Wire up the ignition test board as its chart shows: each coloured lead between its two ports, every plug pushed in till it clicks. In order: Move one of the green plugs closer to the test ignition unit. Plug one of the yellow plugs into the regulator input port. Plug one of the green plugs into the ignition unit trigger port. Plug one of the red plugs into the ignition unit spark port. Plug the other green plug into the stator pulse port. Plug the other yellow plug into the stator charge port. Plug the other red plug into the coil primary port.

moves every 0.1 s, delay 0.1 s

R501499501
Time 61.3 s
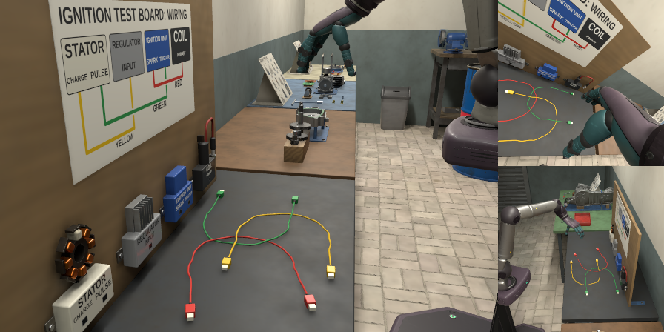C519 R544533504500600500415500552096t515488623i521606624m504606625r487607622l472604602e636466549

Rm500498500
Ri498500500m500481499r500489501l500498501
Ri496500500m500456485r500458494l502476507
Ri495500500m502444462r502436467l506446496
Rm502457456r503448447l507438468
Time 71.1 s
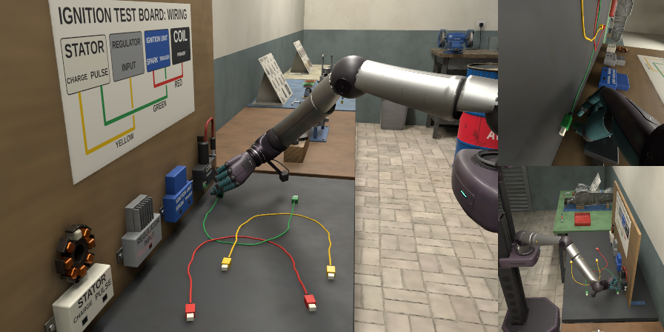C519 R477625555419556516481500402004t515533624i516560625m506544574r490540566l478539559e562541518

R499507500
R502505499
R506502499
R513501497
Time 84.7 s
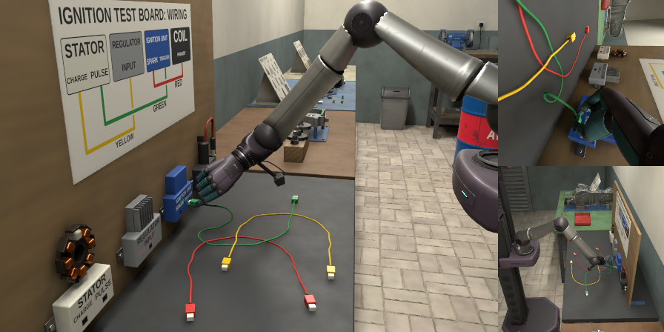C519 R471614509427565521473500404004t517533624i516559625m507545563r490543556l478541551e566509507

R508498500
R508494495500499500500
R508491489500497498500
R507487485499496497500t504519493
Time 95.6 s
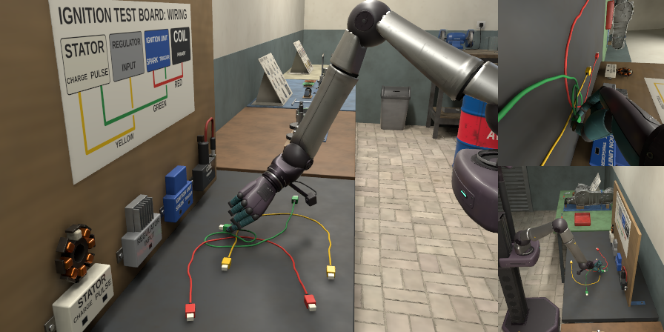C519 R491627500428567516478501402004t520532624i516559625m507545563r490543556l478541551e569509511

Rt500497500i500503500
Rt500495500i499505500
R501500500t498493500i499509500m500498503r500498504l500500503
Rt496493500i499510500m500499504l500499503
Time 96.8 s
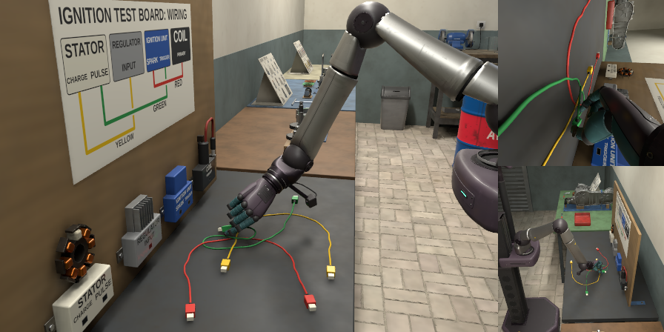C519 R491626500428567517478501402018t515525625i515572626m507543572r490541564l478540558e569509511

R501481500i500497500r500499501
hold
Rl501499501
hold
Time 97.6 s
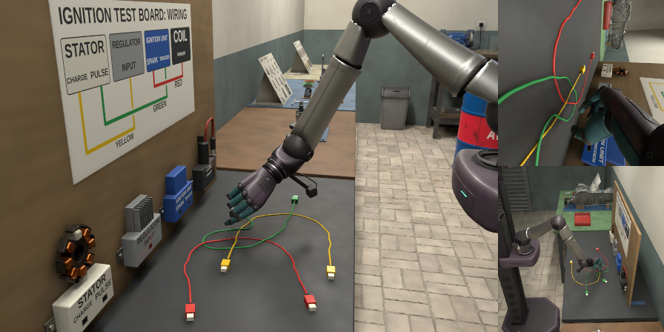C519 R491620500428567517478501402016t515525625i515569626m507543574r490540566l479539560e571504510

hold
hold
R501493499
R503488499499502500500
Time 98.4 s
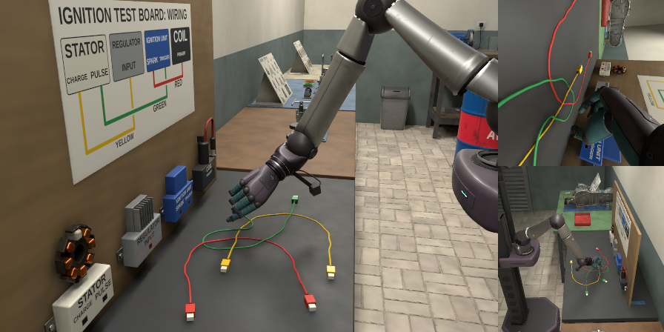C519 R493618499428567519474500403016t515525625i515569626m507543574r490540566l479539560e572502509

R500510501
hold
hold
hold
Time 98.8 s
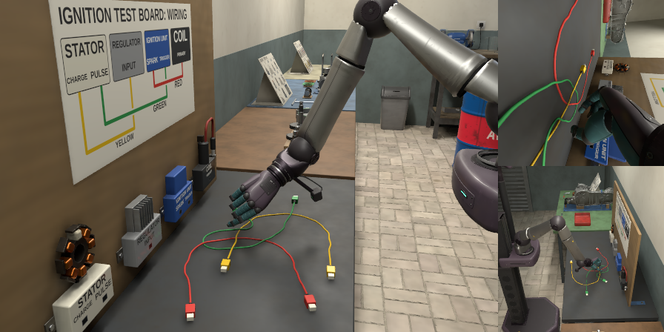C519 R493621500429567521472500404016t515525625i515569626m507543574r490540566l479539560e572504511

hold
R500495499499503498500
R500491497498506495500
R498486492496511490500
R497485487494516485500
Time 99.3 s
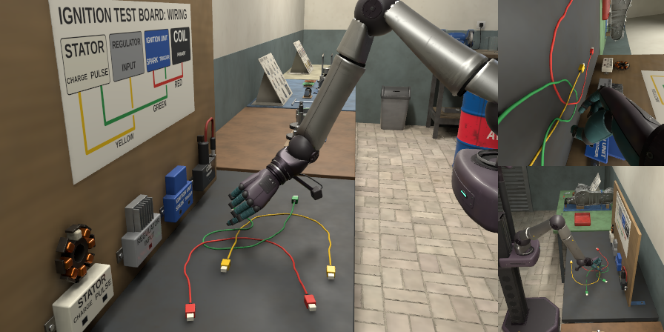C519 R493620499433571523466499406016t515525625i515569625m507543574r490540566l479539560e572502509

R496485482491521480500
R495487479488525477500
R495489479485527477500
R494491479484527478500
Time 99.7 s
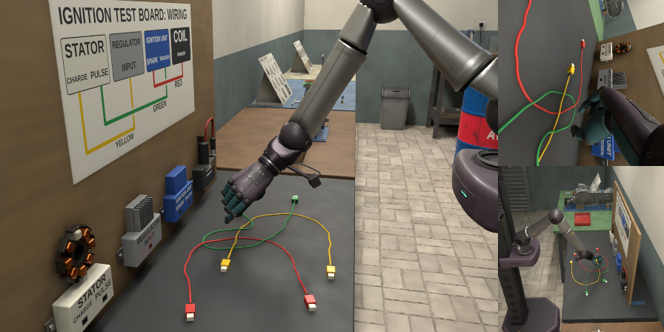C519 R492617494454585527448499415016t515525625i515569625m507543574r490540566l479539560e573496503

R495492480482527480500e489491461
R494493481480528480500
R495495480478529481500
R495496480476530482500
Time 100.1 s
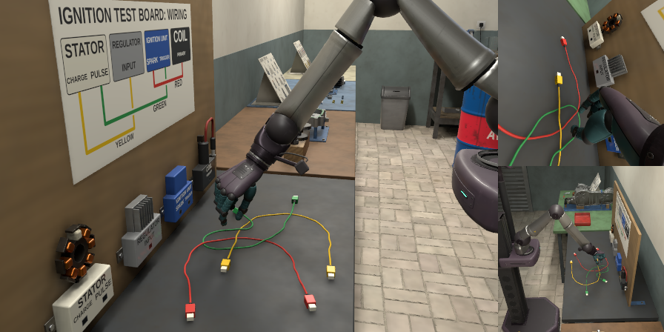C519 R491615487482597518425499434016t515525625i515569625m507543574r490540566l479539560e570493493

R496498481474530484500
R497499482473530486500
R498501482471530488500
R499503481471530490500
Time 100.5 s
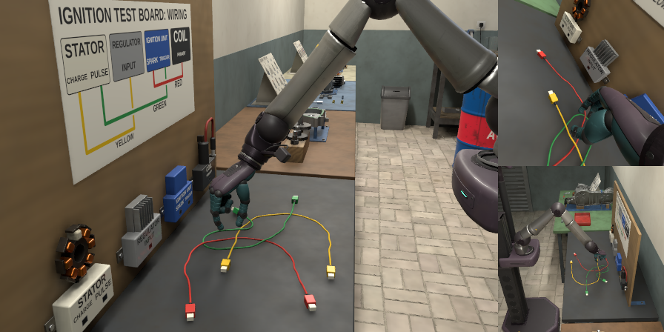C519 R490615480502600493407499462016t515525625i515569625m507543574r490540566l479539560e566494483

R500505482470529493500
R501507481471528496500
R501510483473526498500
R501512484477522500500
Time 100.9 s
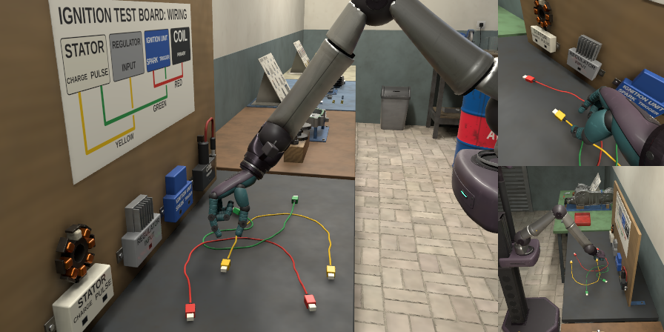C519 R490616473502592460400499493016t515525625i515569625m507543574r490540566l479539560e565497486

R501513487482517501500
R501514489487512501500
R501511494492508501500
hold
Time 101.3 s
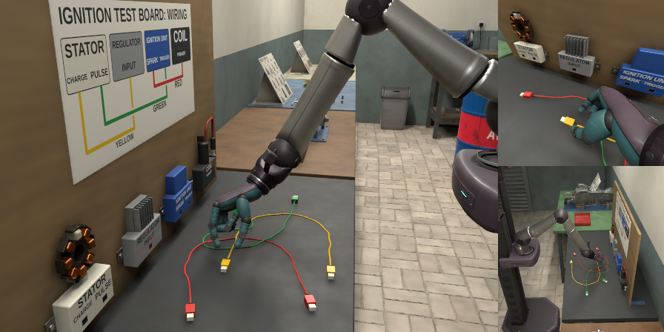C519 R490620468493582444401500512016t515525625i515569625m507543574r490540566l479539560e563502492

R501502499
hold
hold
hold
R501504497
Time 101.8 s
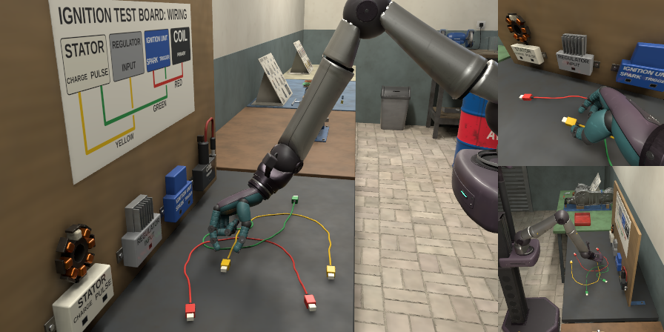C519 R490621467491581442401499515016t515525625i515569625m507543574r490540566l479539560e562504493

R501508494
R501512492500500499500
R500513492
R500513494
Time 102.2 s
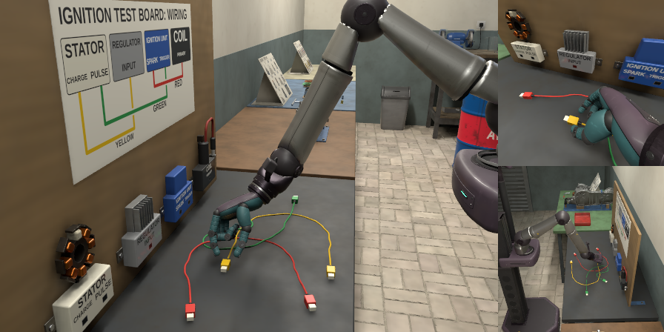C519 R490624465491581442401500515016t515525625i515569625m507543574r490540566l479539560e561505492

R500512496t499501500i500499500
R501508498t500506499i501494499l500500499
R501505499t500501500i500499500l500501500
Rt501507498i501493498r500500499l500500499
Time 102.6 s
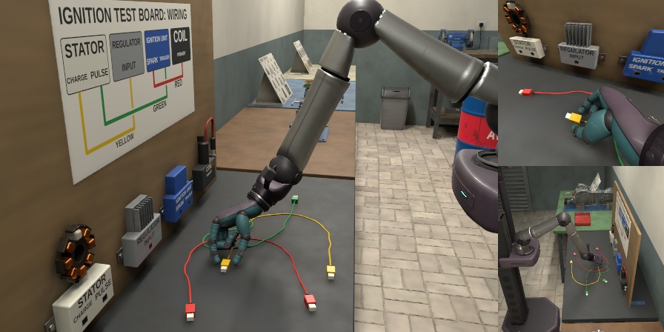C519 R489628464492581442401500515012t515528624i515566625m507543574r490540566l479539559e559508492

R501501500t500499500i500501500r500501500l500500501
hold
Rt499501501i499499501r500500501
hold
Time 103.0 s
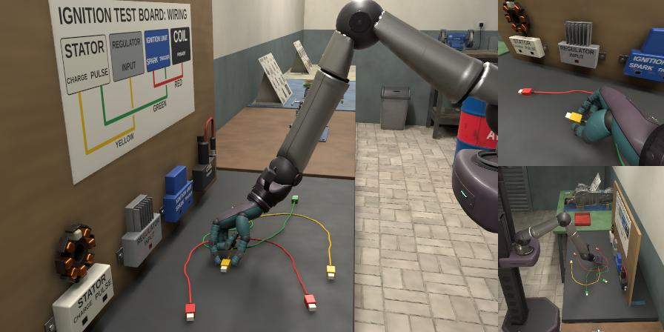C519 R489628464492581442401500515010t516530624i516565625m507543574r490541566l478539560e559509492

Rt499503500
Rt499505500i500495500
Ri501495500
Rt500504500i501494500
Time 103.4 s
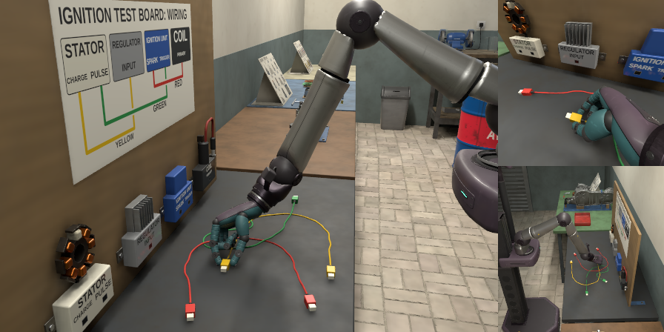C519 R489628464491581442401500515006t515532624i515563626m507543574r490540566l478539560e559509492

Rt500504499i501495499l500500499
Rt500510496i501489496m500500498r500500497l501500498
Rt501517494i503483493m500500497l501500497
Rt501519493i503482493r500500497
R501498500m500500497r500500497l501500497
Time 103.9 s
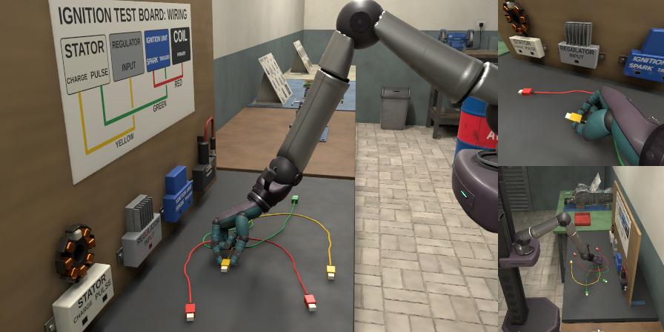C519 R489628464491581442401500515004t516533624i516560625m507543572r490540564l479539558e559509492

R501494500m500500497r500500497
R501489500t500516495i502485495m500500497r500500497l501500497
R501484500t500510497i501491497m500500497r500500497
R501482500t501508498i501493498m500500497l500500498
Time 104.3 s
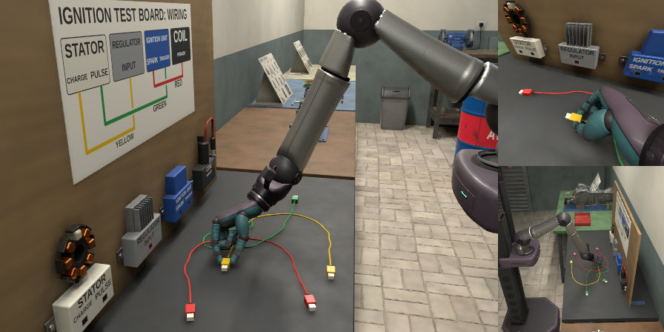C519 R489627464492581442401500515003t515533624i516560625m507544569r490540561l479539555e560508492

R501483500m500500497r500501497l500501498
R501488500m500500497
R501493501
Rm500501498r499501499l500501499
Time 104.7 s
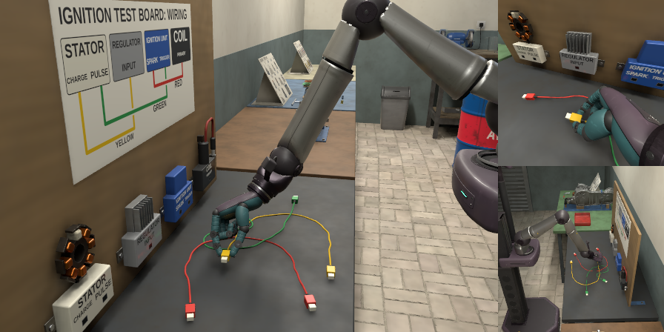C519 R489622464491581442401500515004t515533624i515561626m507544565r491540558l479540553e562504491

hold
R501499500
Rr500501499l500501499
hold
R501496500500502500500
R500491499500505500500
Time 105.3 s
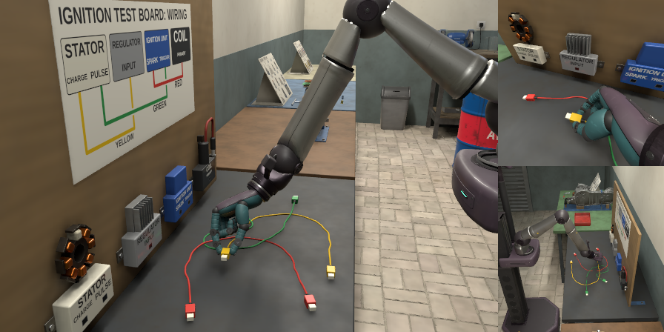C519 R489621464492581442401500515005t515533624i515561626m507545563r490542556l478541551e562503491

R498487498500511500500
R496485496500518500500
R493486493500526500500
R491490491500531500500t501510497i501491497r500501500
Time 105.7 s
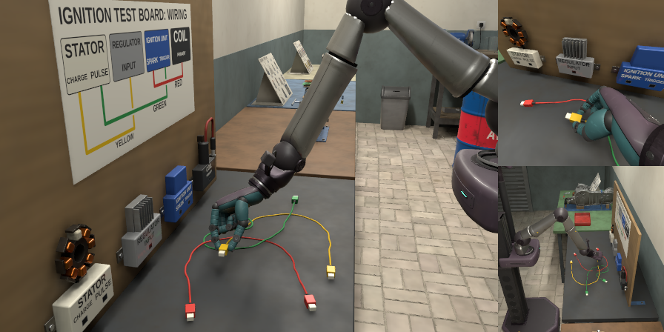C519 R488618463486581443403500525005t515533624i515561626m507545563r490542556l478542551e563500488

R489493490500535500500t502513496i502488496
R487494490501538500500t502514495i502486495
R486495489501539500500t502516495i503485495
R486495489501539501500t502518494i503483494
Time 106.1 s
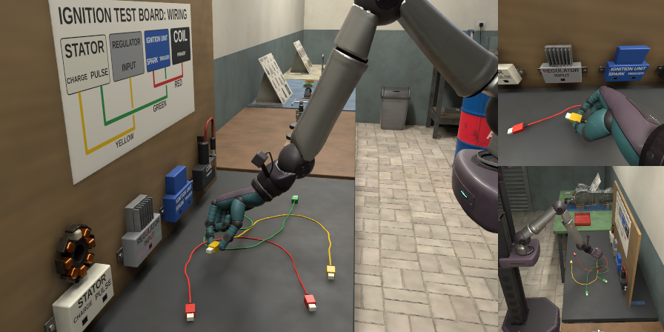C519 R484616461467581451418501557004t516534624i515560625m507545563r490543556l478542551e563496466

R487495489501538501500i503482493
R487495489501535501500
R487495488500532501500
R485493486500531502500e549601377
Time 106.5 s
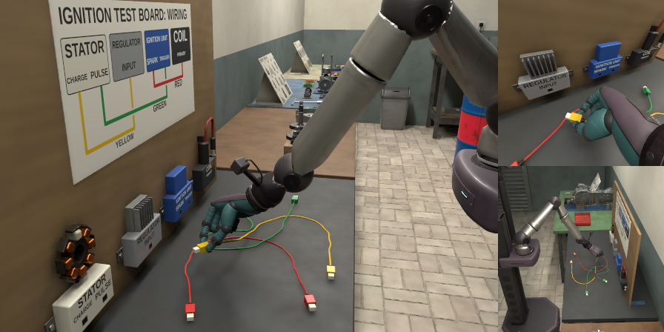C519 R479616459451582470448501585003t516534624i516560625m507545563r490543556l478542551e567503431

R483490482500531502500e549616399
R481489481501532502500
R480490483501534502500
R479494486502533502500
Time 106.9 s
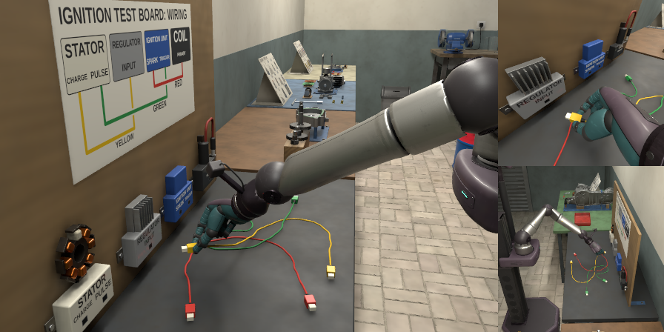C519 R474614456444582487480502598003t516534624i516560625m507545563r490543556l478542551e580533398

R477497491502529501500
R478499496501524500500
R480499500501517500500
R484500502500511500500
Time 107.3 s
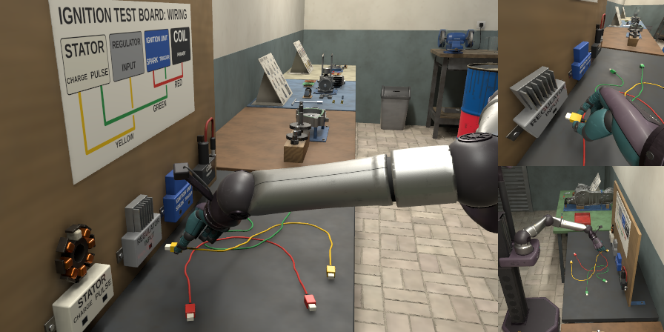C519 R466613453442581507513501599003t516534624i516560625m507545563r490543556l478542551e579555398

R490499502t502516494i503484494
Rt501511497i502489497m500501499r500501499
Rt501508498i501492498
hold
